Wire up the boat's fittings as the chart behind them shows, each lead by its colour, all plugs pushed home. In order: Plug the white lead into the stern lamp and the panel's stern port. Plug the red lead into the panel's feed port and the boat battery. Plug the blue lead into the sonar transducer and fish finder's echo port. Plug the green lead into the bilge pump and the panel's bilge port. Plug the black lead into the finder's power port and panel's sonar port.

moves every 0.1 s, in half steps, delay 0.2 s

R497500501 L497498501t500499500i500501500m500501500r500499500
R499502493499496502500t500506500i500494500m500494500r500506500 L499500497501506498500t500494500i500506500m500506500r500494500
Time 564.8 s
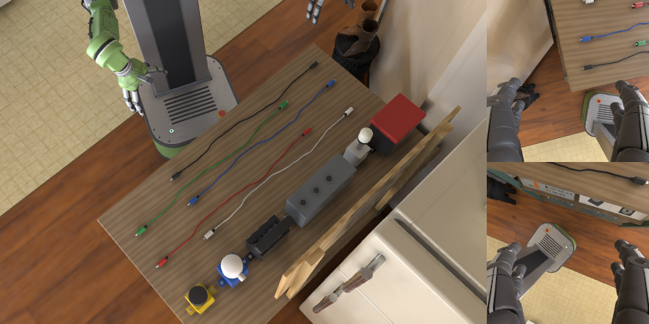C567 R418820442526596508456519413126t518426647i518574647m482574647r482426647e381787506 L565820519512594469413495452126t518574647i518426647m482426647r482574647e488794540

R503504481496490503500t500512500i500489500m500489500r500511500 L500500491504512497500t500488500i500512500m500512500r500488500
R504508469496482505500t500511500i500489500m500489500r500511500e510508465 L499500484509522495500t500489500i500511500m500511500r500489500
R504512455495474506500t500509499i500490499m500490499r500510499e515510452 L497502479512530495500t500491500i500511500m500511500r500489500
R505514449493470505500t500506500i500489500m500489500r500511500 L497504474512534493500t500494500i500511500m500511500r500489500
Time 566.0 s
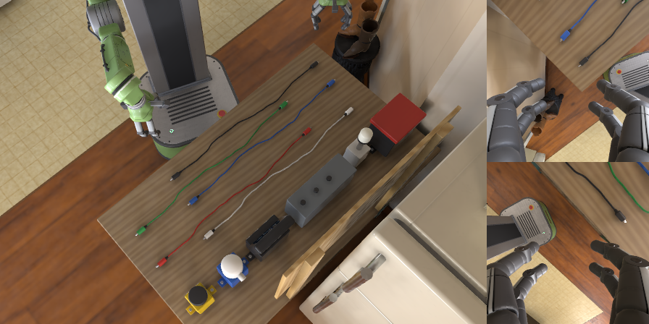C567 R422827417509599510504510401065t518455647i518536647m482536647r482464647e390785481 L565822506507599485401509512066t518545647i518464647m482464647r482536647e492789535

R505510462499472506500t500511500i500495500m500495500r500505500 L496500476511536496500t500489500i500505500m500505500r500495500
R507508463499470506500i500499500m500499500r500501500 L498502477511536496500t500495499i500502499m500502499r500498499
R506510465501470507500t500509498i500483496m500483496r500517496 L498502477512536497500t500490498i500517496m500517496r500483496
R505508467501470507500t500502500i500499500m500499500r500501500 L498500477512536497500t500497500i500501500m500501500r500499500
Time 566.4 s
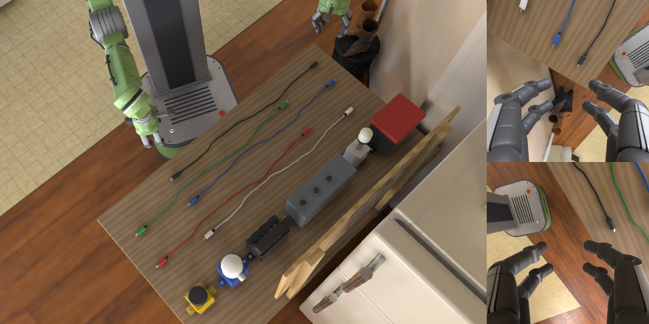C567 R423830409502599511522510403047t518466647i518529647m482529647r482471647e393782474 L565822502507599491407509535048t518534647i518470647m482470647r482530647e493788533

R504508469501470507500t500506499i500494498m500494498r500506498 L496500476510536498500i500499500m500499500r500501500
R504506469503470508500t500501501i500507501m500507501r500493501 L496500476510536498500t500499501i500493502m500493502r500507502
R503506470504470506500 L496500476512536497500
R504506473504470506500 L496500476512536497500
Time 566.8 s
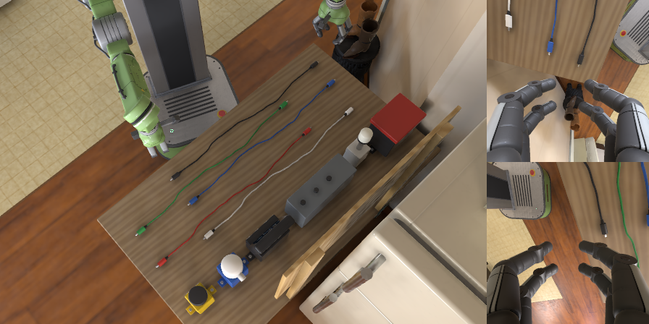C567 R424832402494599513543514411034t518473646i518523645m482523645r482477645e398779466 L565823497507600498420507559040t518530647i518475646m482475646r482525646e494785531

R503506475505470507500 L498500477512536499500
R502504474505470507500 L498500477512536499500e510498480
R502502477506472505500 L496500476512536499500e510500480
R502502479508472506500 L496500476512536499500
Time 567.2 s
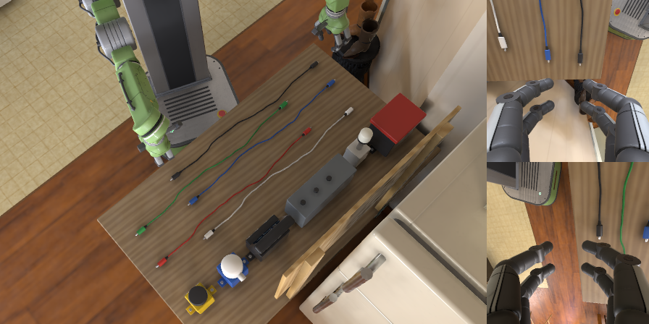C567 R425833396485598515561521423040t518472647i518528646m482528646r482472646e402774458 L564823491508599506439501579040t518528647i518472647m482472647r482528647e496783527

R501500480508470506500e520486468 L496500476513536500500
R500502482508470506500e519494469 L495500478513536502500
R500500482508472506500e520494472 L496498476511536501500
R500498482508472506500 L496500476513536500500
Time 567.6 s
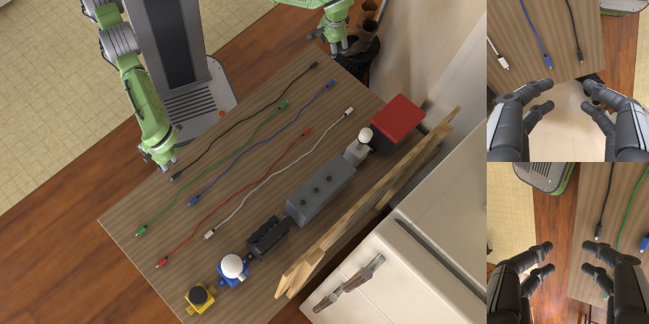C567 R426834391477596517574528440040t518472647i518528646m482528646r482472646e407770451 L564824486511599513462492592040t518528647i518472647m482472647r482528647e497782523

R501498485511472505500 L494500475513536500500
R498498486511470505500 L495498478513536502500
R497498488511472505500 L495498478513534502500
R499496488511472505500 L496498476513534502500
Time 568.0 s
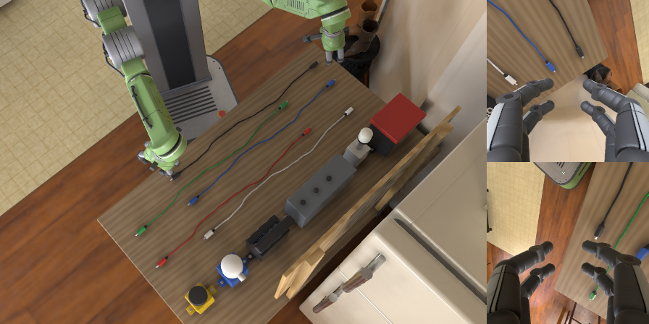C567 R426834387469593519584536459040t518472647i518528646m482528646r482472646e411767445 L564824481514597519488483598040t518528647i518472647m482472647r482528647e498780520

R499496488511472505500 L496498476513536502500
R496496489513472506500 L494500475514536503500
R496496489513472506500 L494500477514534503500
R496494489512472503500 L496498476514534503500
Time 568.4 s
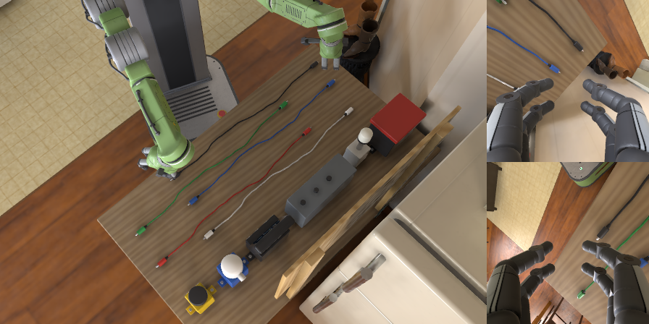C567 R426834384460589520588544483040t518472647i518528646m482528646r482472646e416761439 L563824475519595525517472594040t518528647i518472647m482472647r482528647e499777514

R497496492510472503500 L494500477514536503500
R496494494508470502500 L494498477514536503500e499484479
R495494496507470504500 L495498478514534503500
R493494496507470504500 L494498477514534503500
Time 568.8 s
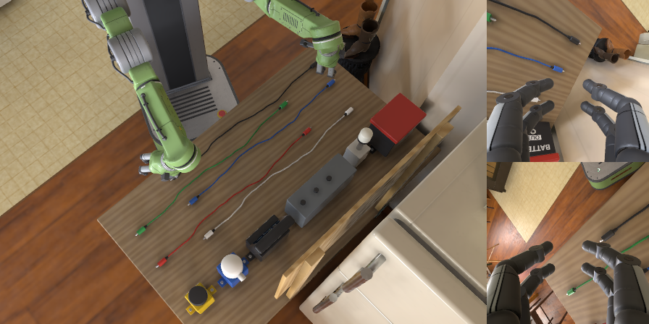C567 R425833381453587518588546506040t518472647i518528646m482528646r482472646e419757436 L563824469524592530541462583040t518528647i518472647m482472647r482528647e499775510

R493496496510470503500 L494500477514534503500
R493492496510470503500 L494498475516534503500
R493492496509470504500 L494498475516534503500
R493494496509472504500 L494498475516534503500e499502475
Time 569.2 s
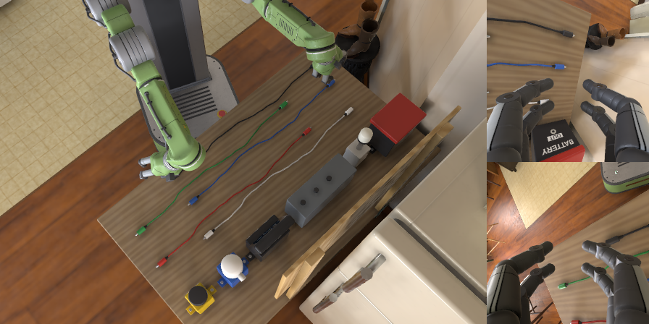C567 R424832379448584512583547529040t518472647i518528646m482528646r482472646e421755436 L563824464529589534561455565040t518528647i518472647m482472647r482528647e499773506

R493494496509472504500 L495496478516534503500
R495492497511472505500 L494498477516534503500
R495492497513470506500 L494496475517534502500e498506477
R493492496513472506500 L492498476519534503500e497508474
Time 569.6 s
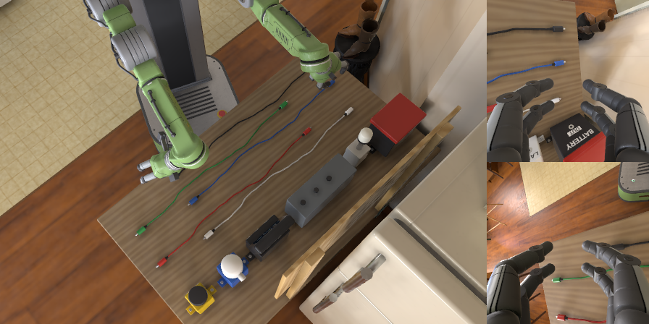C567 R424831378443582507575547546040t518472647i518528646m482528646r482472646e421756437 L562824459535586536575451545040t518528647i518472647m482472647r482528647e499773502

R493494496511472505500 L494498477518534504500e496508476
R493492496510472507500 L494498475518532504500e498506477
R494494499512472508500 L494498477519532503500
R494494499513472509500 L492498476519532503500
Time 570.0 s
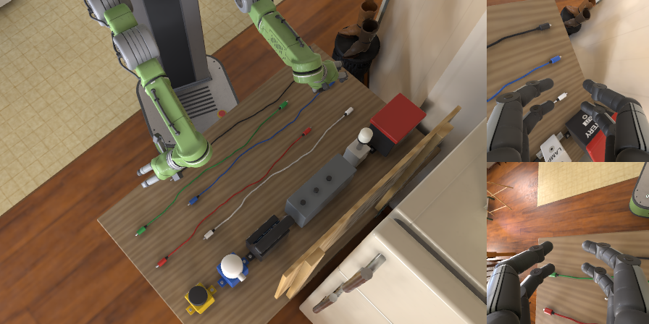C567 R423830376439579502561545565040t518472647i518528646m482528646r482472646e423755437 L562824454542582538584449518040t518528647i518472647m482472647r482528647e498773498

R494492499514474507500 L492498476521532503500e495504478
R494492499513474509500 L492496476521532503500
R494492499513474509500 L494496477521532503500
R494492499515474510500 L492496476521532503500e494506481
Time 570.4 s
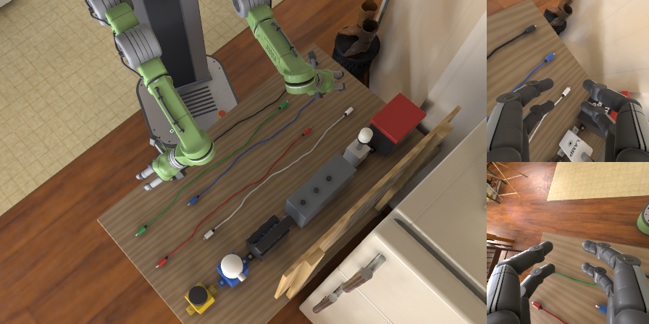C567 R422829374434575497544541580040t518472647i518528646m482528646r482472646e424756438 L561824448549578540587451490040t518528647i518472647m482472647r482528647e497774494

R494492499515474510500 L492498476521532503500
R494492499515474510500 L492498476521532503500
R494490499515476510500 L494496477521532503500e494504481
R494492499514476512500 L493496479521530502500e493508483
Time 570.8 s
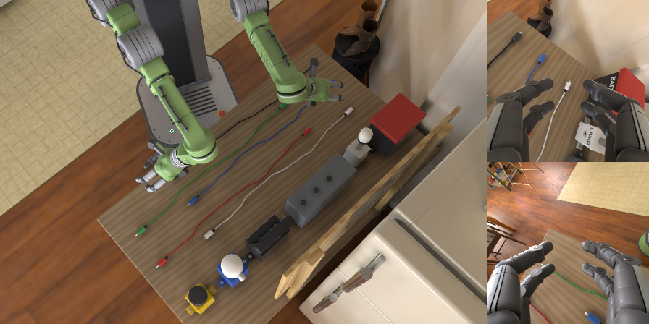C567 R421827373430571492524534591040t518472647i518528646m482528646r482472646e425758439 L560823442556573539582457462040t518528647i518472647m482472647r482528647e495775490

R495492497514476512500 L492496476521530502500
R496492500516476512500 L492496476523530502500e492502480
R495492502516476512500 L492498476523530502500e491508482
R491492505516476512500 L491498478523530502500
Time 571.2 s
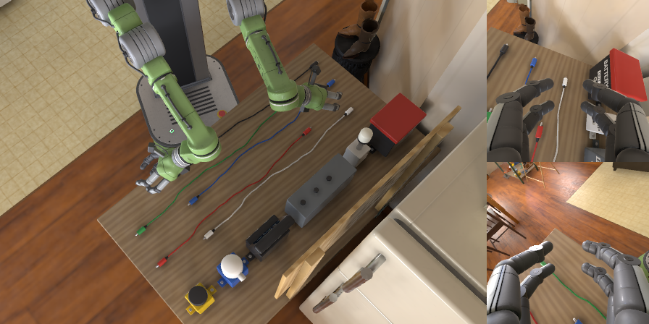C567 R421826372426566487504524597040t518472647i518528646m482528646r482472646e426758440 L559823437563568537572467438040t518528647i518472647m482472647r482528647e493775487

R490488506514476512500 L491496478524530501500
R489490508514476512500 L489496477524530501500
R489490508514474512500 L489496477524530501500
R490490506513476511500 L491496478522526500500e491510487
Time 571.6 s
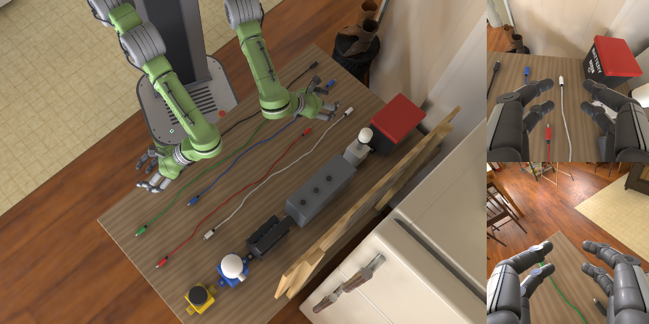C567 R420824371423561481485512598040t518472647i518528646m482528646r482472646e425761443 L557823431570562535556482419040t518528647i518472647m482472647r482528647e491775484

R491490505508480511500 L492496480520522501500
R494492504507484508500 L495496487515518501500
R494494504505488507500 L495498491512514499500
R496496505503492504500 L495498496507508499500
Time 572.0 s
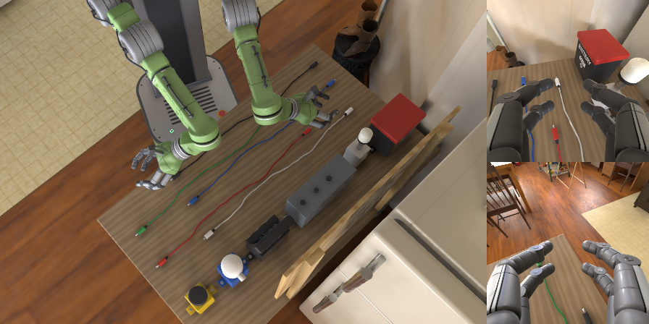C567 R418822372423557472467502594040t518472647i518528646m482528646r482472646e422766450 L556822426576557531539497408040t518528647i518472647m482472647r482528647e489776481

hold
hold
hold
Re498558504
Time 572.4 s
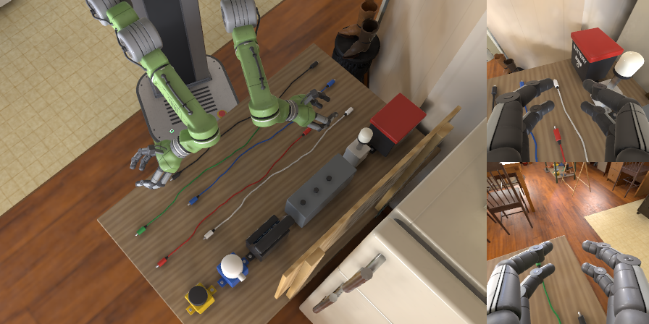C567 R418822372423556470464500593040t518472647i518528646m482528646r482472646e421767451 L556822425577556530536500407040t518528647i518472647m482472647r482528647e489776481

hold
R497496505 L497498505
hold
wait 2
R496498503
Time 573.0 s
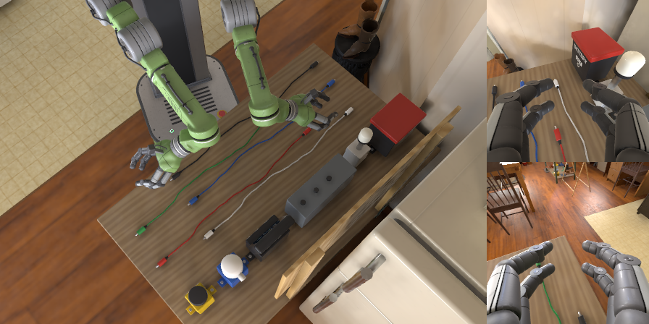C567 R418822372423556470464500593040t518472647i518528646m482528646r482472646e421767452 L556822425577556530536500407040t518528647i518472647m482472647r482528647e488776481

B501499501
B505494510
B513486526
B522477543
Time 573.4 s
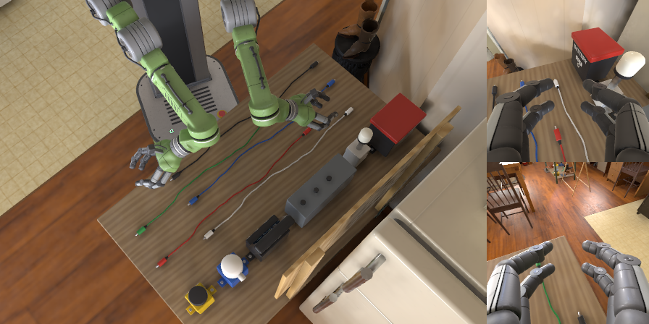C567 R418821372423556470464500593040t518472647i518528646m482528646r482472646e421767451 L556822425577556530536500407040t518528647i518472647m482472647r482528647e488776481

B530469555
B535464564
B537462568
B536463568
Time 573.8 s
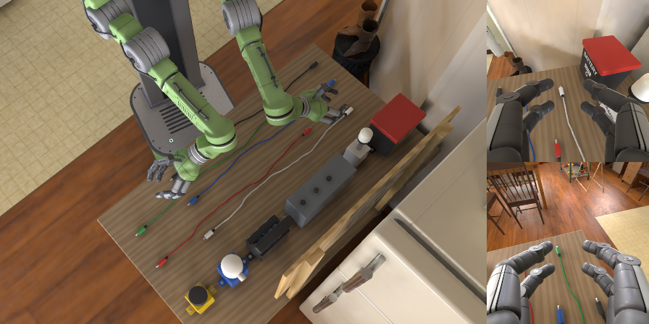C567 R435821360427556460452500587040t518472647i518528646m482528646r482472646e426767441 L564822431572556540548500413040t518528647i518472647m482472647r482528647e490776478

B533467562
B527473552
B519480537
B510489521
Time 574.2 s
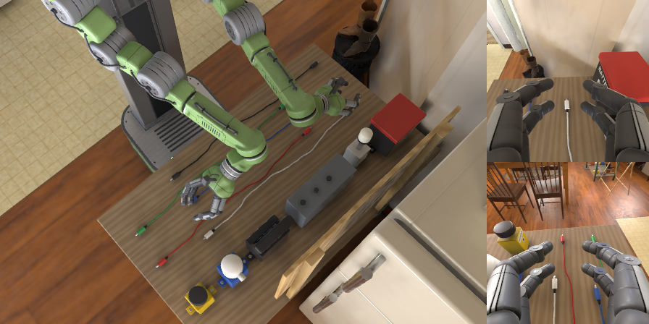C567 R461822345437556447436500577040t518472647i518528646m482528646r482472646e438767424 L574822440563556554564500423040t518528647i518472647m482472647r482528647e493776473

L497496508
hold
hold
hold
